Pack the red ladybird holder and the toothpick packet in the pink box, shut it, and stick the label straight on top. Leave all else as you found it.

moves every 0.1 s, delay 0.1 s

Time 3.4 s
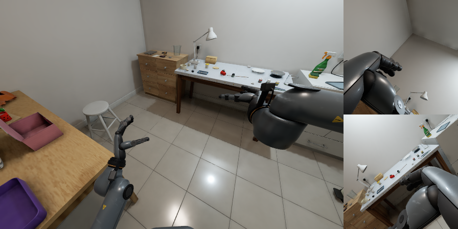C540 R561557345456525586589503545096t517487622i529606623m506607625r482607621e625531238 L464592330574487567565543437096t517513622i529394623m506393625r482393621e436620197

R499500501 L499500500
hold
hold
hold
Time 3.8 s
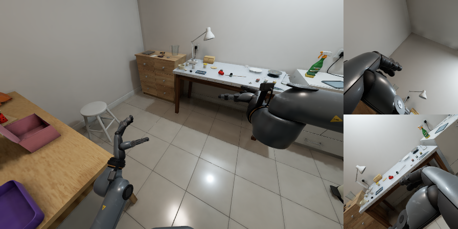C540 R560557346456525586589503545096t517487622i529606623m506607625r482607621e625531238 L463592330574487567565543437096t517513622i529394623m506393625r482393621e436620197

hold
R500496500e500497500 L500497500e500497500
R500491500e500491500 L500491500e500491500
R500485500e500485500 L500485500e500485500
R500481500e500481500 L500480500e500481500
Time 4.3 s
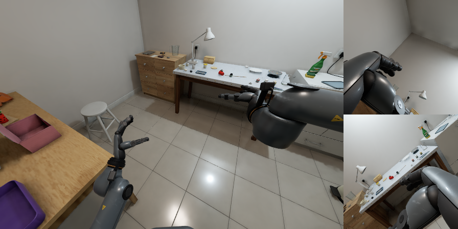C540 R560556346456525586589503545096t517487622i529606623m506607625r482607621e625531238 L463592330574487567565543437096t517513622i529394623m506393625r482393621e436620197

R500476500e500480499 L500476500e501480500
R500474500e500480499 L500475500e502480500
R500477499e500481499 L500477500e501480500
R500480499e500481499 L500480500e500480500
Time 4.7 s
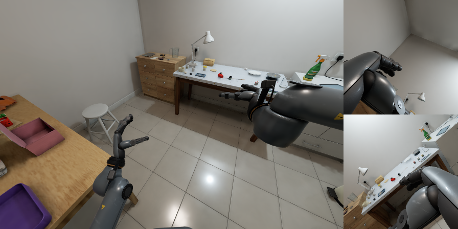C540 R560555346456525586589503545096t517487622i529606623m506607625r482607621e625531238 L463590330574487567565543437096t517513622i529394623m506393625r482393621e436620197

R500480500e500480500 L500480500e500480500
R500481500e500479500 L500481500e500479500
R500481500e500479500 L500481500e500479500
R500480500e500479500 L500480500e500479500
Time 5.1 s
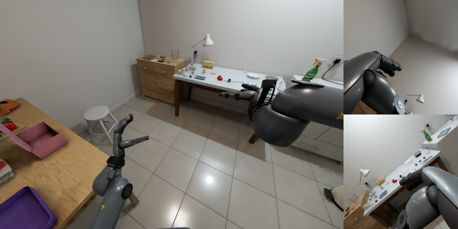C540 R561555345456525586589503545096t517487622i529606623m506607625r482607621e625531238 L463590330574487567565543437096t517513622i529394623m506393625r482393621e437620197

R500478500e500479500 L500479500e500479500
R500479500e500479500 L500479500e500479500
R500478500e500479500 L500478500e500479500
R499480500e500479501 L499479500e500479500
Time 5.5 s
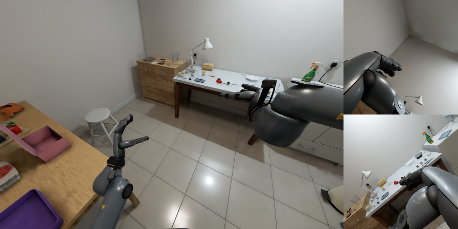C540 R561555345456525586589503545096t517487622i529606623m506607625r482607621e625531238 L463590330574487567565543437096t517513622i529394623m506393625r482393621e437620197

R499480500e500479501 L499480500e499479499
R500480500e500479500 L500480500e499479499
R500480500e500479500 L500480499e500479499
R500481500e500479500 L500481499e500479499
